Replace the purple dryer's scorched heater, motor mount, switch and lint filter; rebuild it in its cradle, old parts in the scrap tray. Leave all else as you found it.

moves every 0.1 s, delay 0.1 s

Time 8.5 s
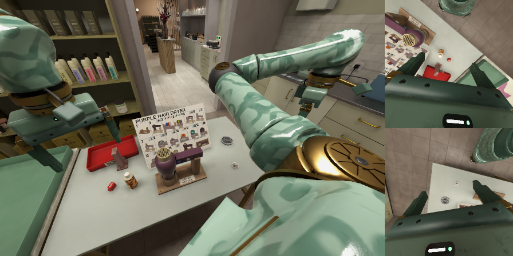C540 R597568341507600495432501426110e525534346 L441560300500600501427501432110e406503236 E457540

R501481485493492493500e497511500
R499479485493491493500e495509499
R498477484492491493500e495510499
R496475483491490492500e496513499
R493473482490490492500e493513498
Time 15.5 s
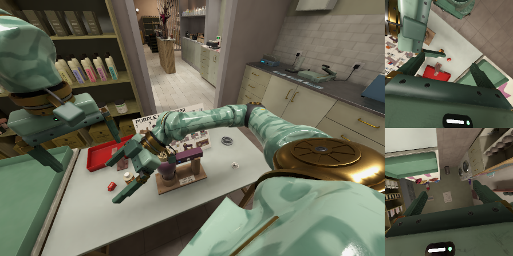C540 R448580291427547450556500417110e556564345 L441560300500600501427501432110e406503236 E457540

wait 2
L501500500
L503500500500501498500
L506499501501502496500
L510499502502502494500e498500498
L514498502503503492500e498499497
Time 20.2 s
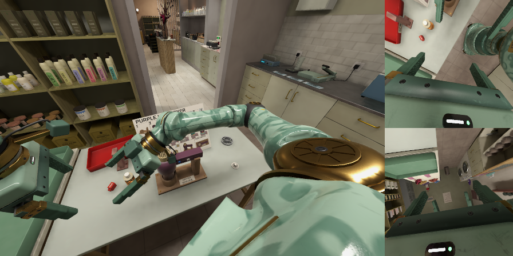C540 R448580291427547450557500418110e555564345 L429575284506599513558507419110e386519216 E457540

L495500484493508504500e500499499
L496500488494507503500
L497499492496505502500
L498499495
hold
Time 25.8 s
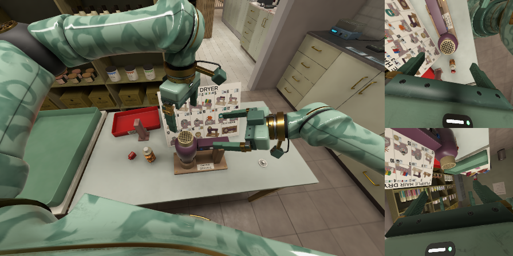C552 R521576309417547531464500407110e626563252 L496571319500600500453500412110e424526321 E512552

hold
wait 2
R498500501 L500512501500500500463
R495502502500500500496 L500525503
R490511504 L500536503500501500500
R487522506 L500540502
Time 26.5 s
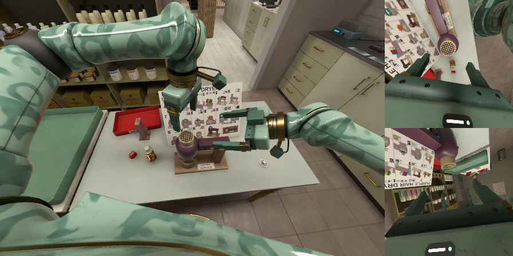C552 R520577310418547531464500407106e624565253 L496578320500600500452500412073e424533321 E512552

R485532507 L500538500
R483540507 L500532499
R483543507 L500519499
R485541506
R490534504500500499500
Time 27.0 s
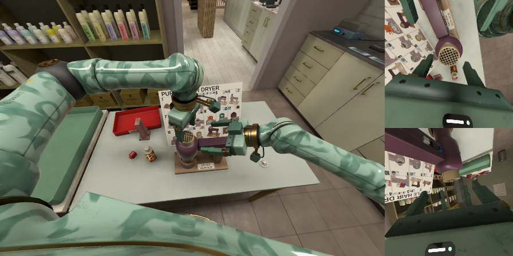C552 R511595314417547531464499407106e616577256 L496593320500600500452500413073e424543321 E512552

R495526502
R498514500
hold
hold
hold
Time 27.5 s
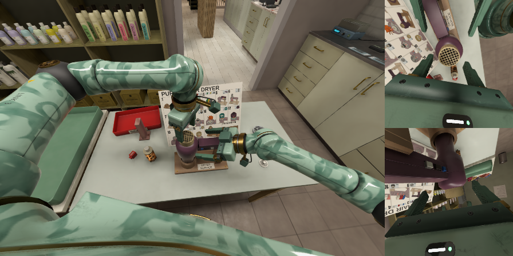C552 R509604315418547531464500407106e614580255 L496593320500600500452500413073e424543321 E512552

hold
hold
R496502499 L500506500
R490505498 L499513500
R484510501 L499518500
R479512504 L499518500
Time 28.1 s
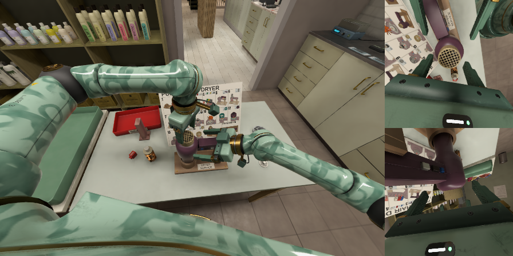C552 R505607315418547531464500407106e611583256 L496598320500600500452500412073e424547321 E512552

R477513506 L500517500
R477513506 L500516499
R478513507 L500510499
R480511507
R488507504
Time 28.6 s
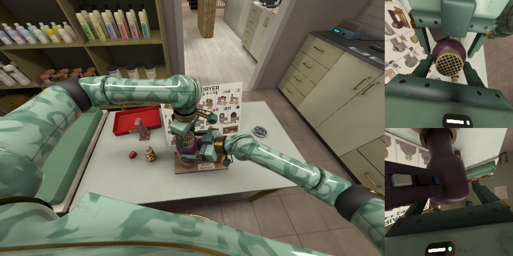C552 R494613319417547531464499407106e602588260 L496605320500600500451500413073e424552320 E512552

R496502501
hold
L500500499500500501460
L500500500500500501460
L500499500500500500460
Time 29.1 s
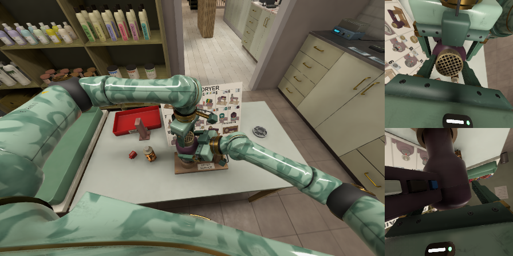C552 R492614320418547531464500407106e599589262 L496605320499600500451500413057e424551320 E512552

L500499500500500500490
L500499500501500500490
L500499499501500500490
hold
R500500499500500500460 L500499500500500500500
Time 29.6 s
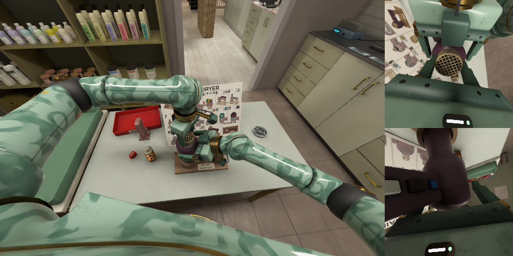C552 R492614320418547531464500407106e599589262 L496605320499600500451500413057e424551320 E512552

R500500499500500500460
R500499499500500500460
R500499499500499500490
R500499499500499500490
R500499499500500500490
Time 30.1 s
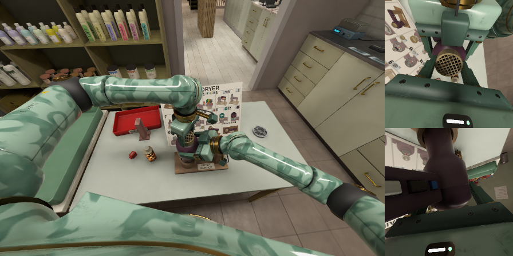C552 R492614320418547531464500407091e599589262 L496605320499600500452500413057e424551320 E512552

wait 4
L500499500501491500500
L500499500501482500500
L500499500501474500500
L500499501501469500500
L500499501501466500500
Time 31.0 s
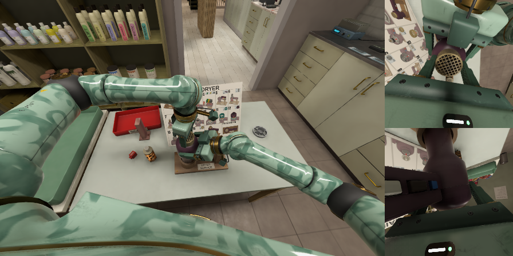C552 R492614319417547531465500406091e599589262 L496605320500600500477500403057e424549320 E512552

L500499500501467500500
L500499500501472500500
R500499499500500500517 L500499500501478500500
L500499500500488500500
L499499500500496500500
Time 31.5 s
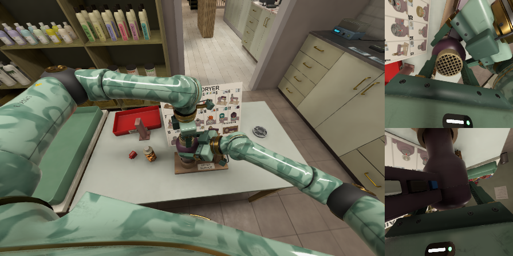C552 R492614319417547531464500407105e599589262 L496605320500600500524500403057e424546321 E512552

hold
R501499499
R509495497 L500499499
R518489493
R527484489
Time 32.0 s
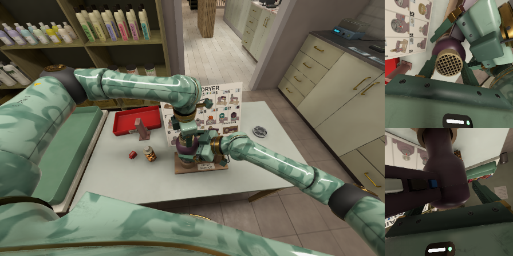C552 R494613319418547531464500407108e600589261 L496605320500600500528500404057e424546321 E512552

R531481487 L500499499500498500500
R529482488 L500499499501488500500
R523486487500501501500 L500499499501476501500
R516490483501503501500 L500499500500464501500
R512494477501504501500 L500499500500455500500
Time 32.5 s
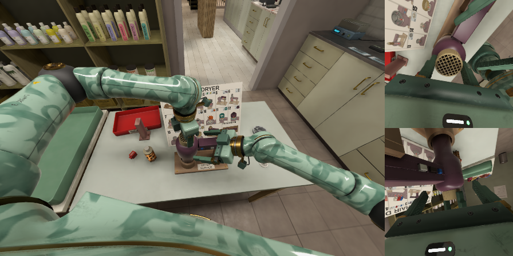C552 R509605312418547533463500407108e615581251 L496604320500600500550500413057e424543321 E512552

R508500473501505501500 L500499499501450501500
R504507471501505501500 L500499499500448501500
R501514475501506501500 L499499500500447501500
R500521480501506502474 L499499500500447501500
R499529487502507503500 L499499500500448501500
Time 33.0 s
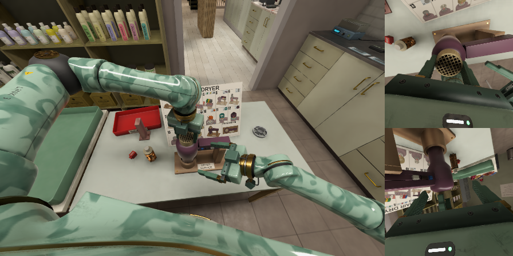C552 R512608299421544542453501412105e617587235 L496604320501600500599499489057e425536322 E512552

R499536494502508503500 L499499500500448501500
R499542503502509503500 L499499500500447501500
R499546511502510504500 L500499500500447501500
R499543518502509504500 L500499500500447501500
R498538520502508503500 L500499500500447501500
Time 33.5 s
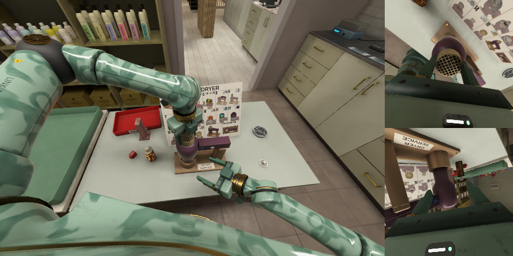C552 R512626300425538554441500419082e609597224 L496604320501600501573499568057e426531322 E512552

R497526518502505502500 L500499500500447501500
R496516514501503501500 L499499499500447501500
R498506508 L500500499499448501500
L500500500499447501500
L500500500500447501500
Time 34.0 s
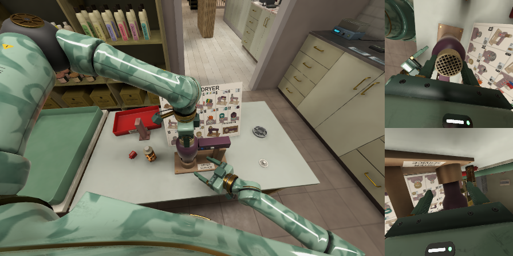C552 R510639308429534561435500424082e601602225 L496604320500600501485499599057e429523321 E512552

R500500500 L499500500500447501500
L499500500500447500500
L499500500500448500500
L499500500500447501500
L500500500500448501500
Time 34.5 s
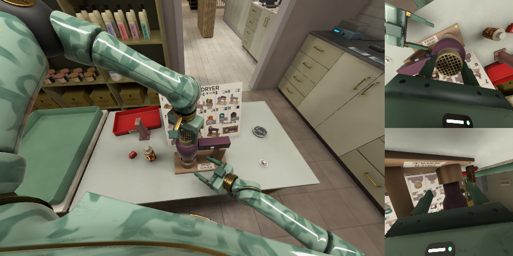C552 R510639308429534561435500424082e601603225 L496604320500600501410500543057e432515320 E512552

L500500500500447500500
L499500500500447500500
L499500500500449500500
L499500500500451501500
L499500500500459501500
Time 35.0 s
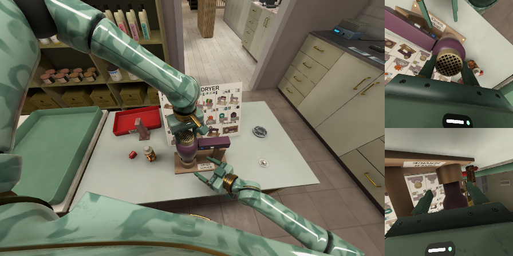C552 R510639308429534561435500424082e601603225 L496604320500600500413500451057e437506318 E512552

L499500500501468500500
L499500500501482500500
hold
hold
L500500500500500500519
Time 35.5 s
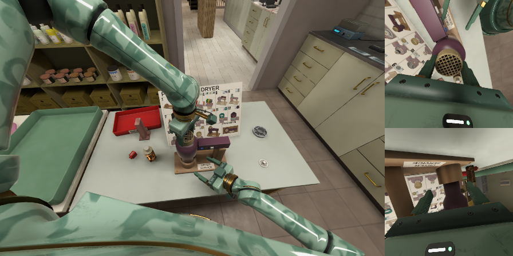C552 R510639308429534561435500424082e601603225 L496604320500600500445500417057e441502316 E512552

hold
hold
hold
L500499499500502500500
L500499499500512500500
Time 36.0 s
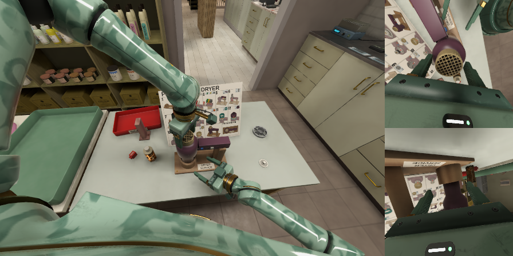C552 R510639308429534561435500424082e601603225 L496604320500600500445500417076e441502316 E512552

L500500500500525500500
L500500500500537500500
L500500500500546500500
L500500499500551500500
L500500499500553500500
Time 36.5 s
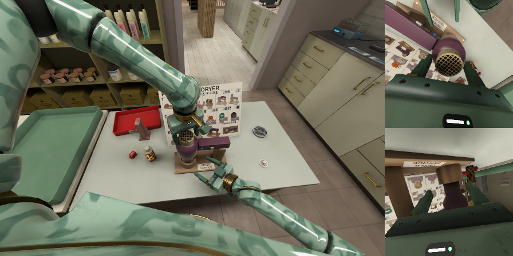C552 R510639308429534561435500424082e601603225 L496604320500600501407500463076e437507318 E512552

L500499500500554500500
L500499500499554500500
L500500500499554500500
L500500500500553500500
L500500499500553500500
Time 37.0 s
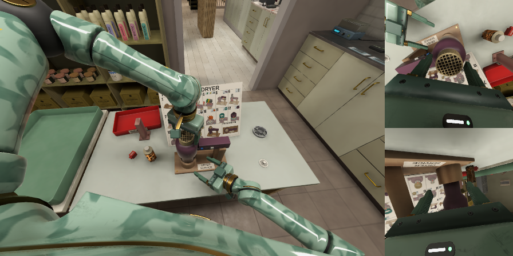C552 R510639308429534561435500424082e601603225 L496604320500600500418499557076e432516320 E512552

L500500499500553500500
L500500500500554500500
L500500500499554500500
L500500500499553500500
L500499499500554500500
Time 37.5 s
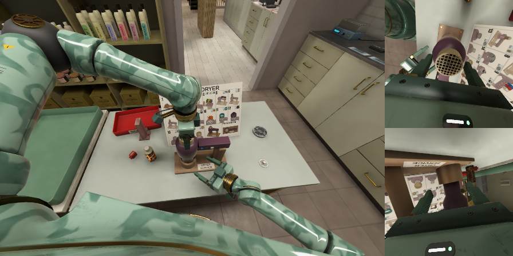C552 R510639308429534561435500424082e601603225 L496604320499600500501500600076e428524321 E512552

L500499499500554499500
L500500500500553499500
L500500500500553500500
L500500500500553500500
L500500500500553500500
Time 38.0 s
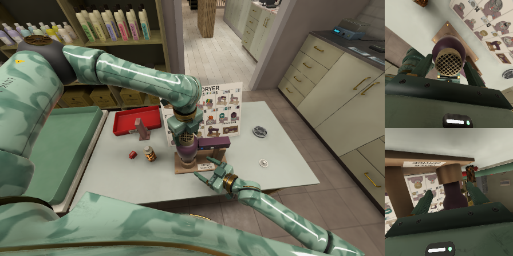C552 R510639308429534561435500424082e601603225 L496604320500600500589500545076e426533322 E512552

L500500500500553500500
L500499499500554500500
L500499499500554500500
L500500500500553500500
L500500500500553500500
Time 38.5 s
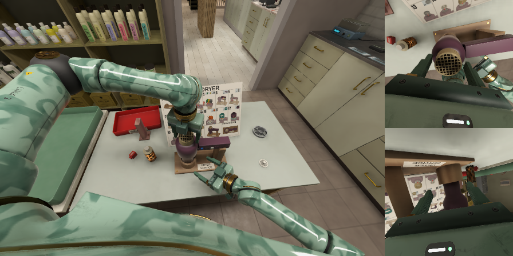C552 R510639308429534561435500424082e601603225 L496604320499600500591501459076e425539322 E512552

L500500500500553499500
L500500499499553499500
L500500499500552500500
L500499500500550500500
L501499500500542500500
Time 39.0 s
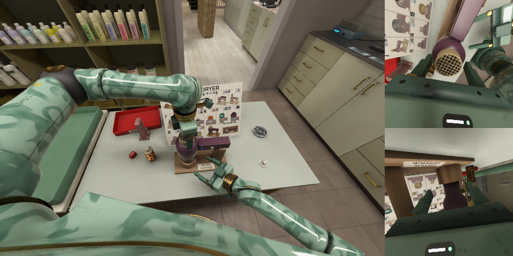C552 R510639308429534561435500424082e601603225 L496604320500600501518501402076e424546321 E512552

L500500500500532500500
L500500499500518500500
hold
L500500499500501500500
hold
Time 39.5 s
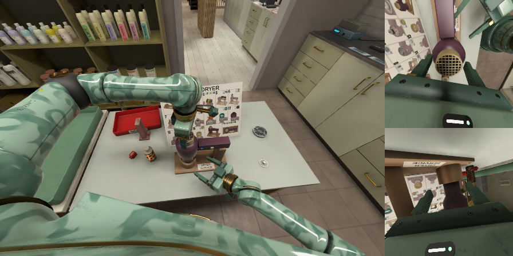C552 R510639308429534561435500424082e601603225 L496604320500600501479500402076e424549320 E512552

hold
hold
L500499500500500500479
hold
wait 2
L500500500500493500500
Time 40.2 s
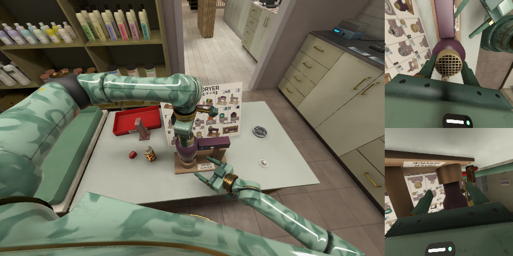C552 R510639308429534561435500424082e601603225 L496604320500600500479500402058e424549320 E512552

L500500500500482500496
L500500500500469500500
L500500499500457500500
L500500499500451500500
L500500499500448500500
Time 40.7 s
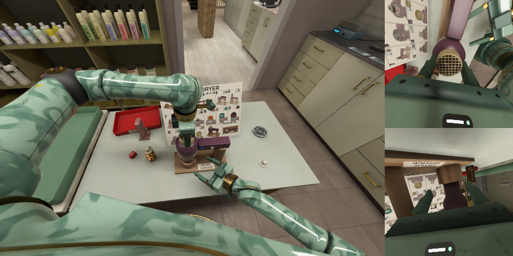C552 R510639308429534561435500424082e601603225 L496604320500600500521500402058e424546321 E512552

L500500499500447500500
L500500499500446500500
L500500499500446501500
L500500500500446501500
L500500500500446500500
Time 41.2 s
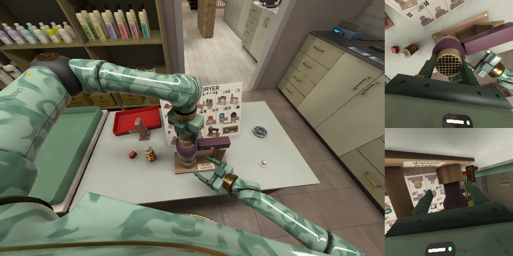C552 R510639308429534561435500424082e601603225 L496604320500600500593500462058e425539322 E512552

L500500500501446501500
L500500500501447501500
L500500500500446500500
L500500500500447500500
L500500500500446500500
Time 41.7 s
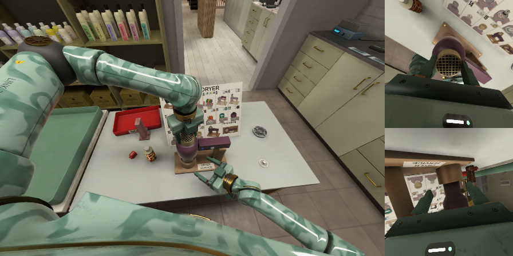C552 R510639308429534561435500424082e601603225 L496603320500600500577500564058e426530322 E512552

L500500500500446501500
L500499500500447501500
L500499500501446500500
L500500500501447500500
R500499500 L500500500500447500500
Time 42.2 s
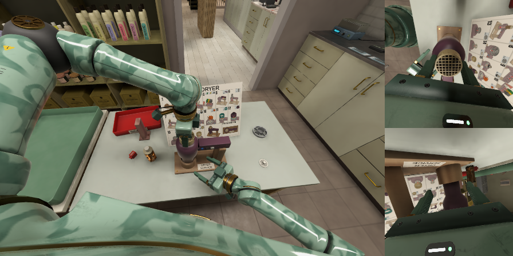C552 R510639308429534561435500424082e601603225 L496603320500600501498499600058e428523321 E512552

L500499500500446500500
L500499500500446500500
R500500500 L500499500500446500500
L500500500501446500500
L500499500501447500500
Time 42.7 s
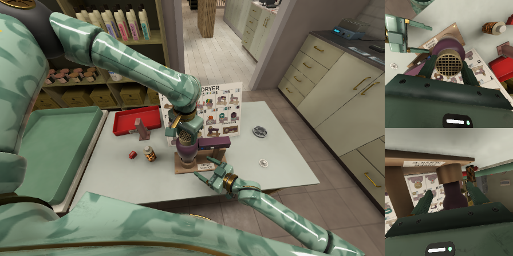C552 R510638308429534561435500424082e601603225 L496603320500600500416500554058e432516320 E512552

L500499500500448500500
L499499500500448501500
L499500500500453501500
L500499500501462500500
L500496500501475500500
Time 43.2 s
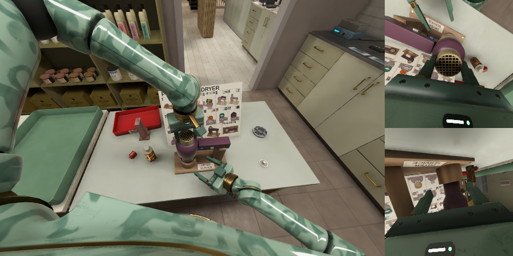C552 R510638308429534561435500424082e601603225 L496603320500600500407500463058e437507318 E512552

L499491500500489500500
L499490500500497500500
hold
hold
hold
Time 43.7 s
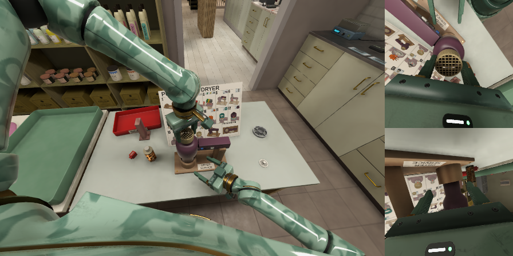C552 R510638308429534561435500424082e601603225 L496600320500600500418500443058e437503316 E512552

L500489499
L500480499
L498481496500502500500
L494488491500505500500
L487494482500512501500
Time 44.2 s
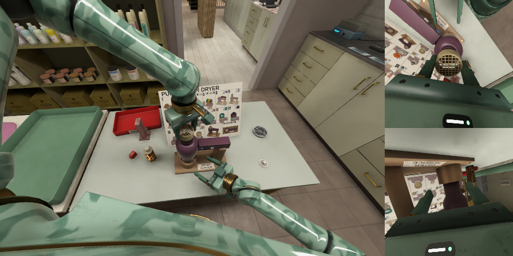C552 R510638308429534561435500424082e601603225 L496594320500600501417500444058e435500314 E512552

L480500474500519501500
L475509469499526500500
L471518469499531500500
L471527474499536500500
L472533480499540500500e473543509
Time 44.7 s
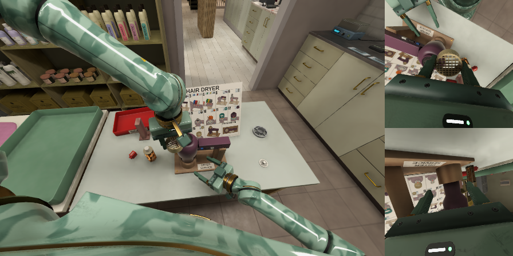C552 R510638308429534561435500424082e601603225 L485597307500600501402500479058e426501313 E512552

L475539487499543500500e469554510
Re499498500 L478542493500544500500e472558506
L481545498500544500500e474560500
L485547502500544500500e478555497
L487549507500544499500e482552492
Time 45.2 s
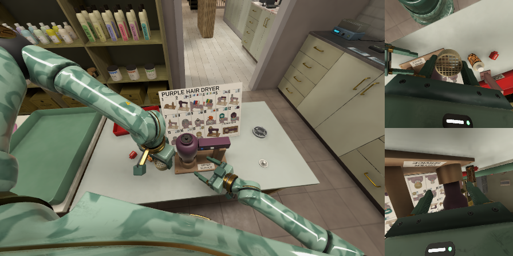C552 R510639308429534561435500424082e601603225 L471621301499600500421500561058e409534316 E512552

L489550509501543499500
L491551509501539499500
L494550508500533500500e500536494
L497542505500524500500e501533493
L499532503501514499500e504523496
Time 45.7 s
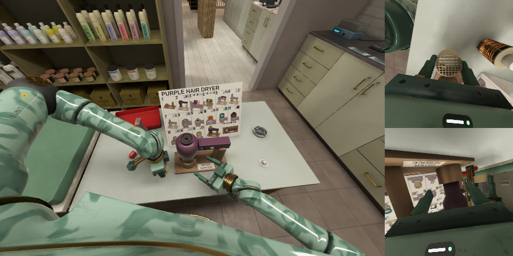C552 R510638308429534561435500424082e601603225 L466645305499600500475500597058e407551314 E512552

L501524501501507499500
L501518500
L501509500
L500503500500500500515
hold
